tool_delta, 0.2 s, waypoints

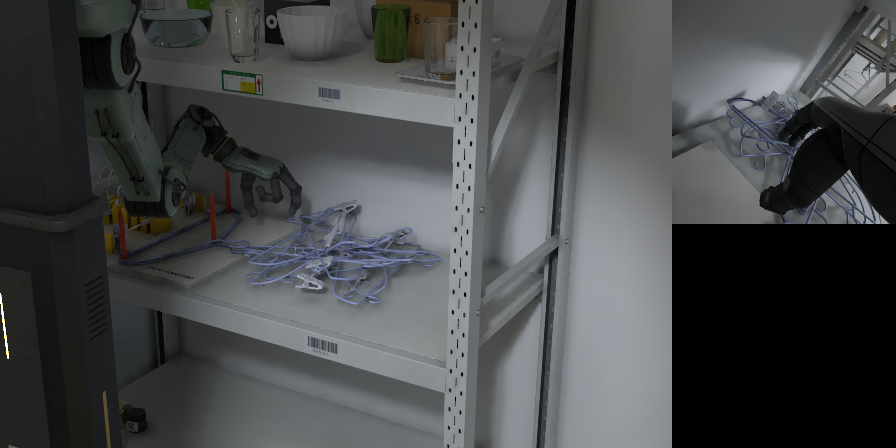R -146 803 2293, 22 97 6, 95 -20 -24, 78, tips 20 4 149, 31 99 150, 8 102 150, -14 49 79. Base. Camera 901, 0 35 94, 100 1 0

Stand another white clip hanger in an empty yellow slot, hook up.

R486556501484502501482t500510500i500490500m500489500r500500500 B500500500
